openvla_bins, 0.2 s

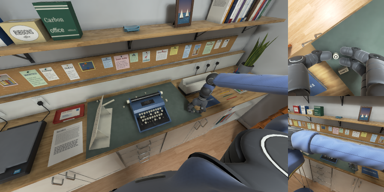R 467 146 942, 0 71 71, -96 -20 20, 18, tips 0 -21 159, 15 19 160, -15 19 160. Base. Head -20 45. Camera 801, -1 -70 -71

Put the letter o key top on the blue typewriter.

128 129 128 128 128 128 16 128 129 128 128 127 128 128 127 128 128 128 128 128 128
